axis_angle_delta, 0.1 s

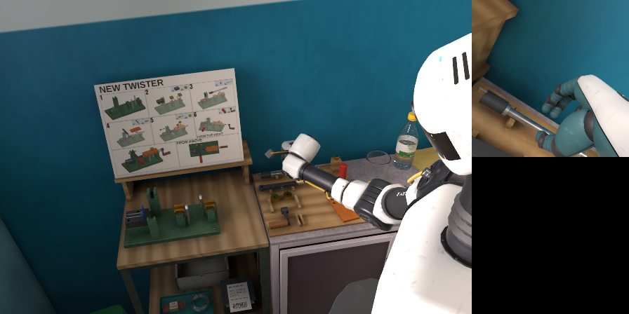R 512 -641 62, 13 -16 -98, 62 -76 21, 26, tips 16 26 124, 24 67 125, 7 67 125, -10 40 66, -22 39 60. Base. Camera 39 358 911, 46 -66 -59, -85 -53 -7

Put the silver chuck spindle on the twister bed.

position: 0.1 0.0 -0.3; gripper: 2.7; thumb: 0.0 0.0 0.0; index: 0.0 0.0 0.0; middle: 0.0 0.0 0.0; ring: -0.1 0.0 -0.1; little: 0.0 0.0 0.0
base: 0.0 0.0 0.0
